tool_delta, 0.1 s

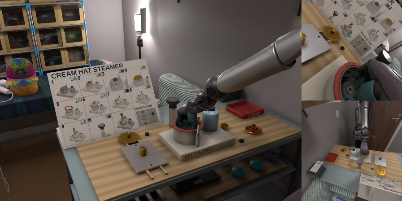R 122 517 896, 3 100 7, -66 -3 75, 19, tips 15 23 125, 15 71 125, 7 43 74, -10 41 66, -21 39 59. Base. Camera 586, -1 40 92, 100 2 0

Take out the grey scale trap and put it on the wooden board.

R500499505500500500497t501504500i501497500m500500500r500500500l500500500 B500500500
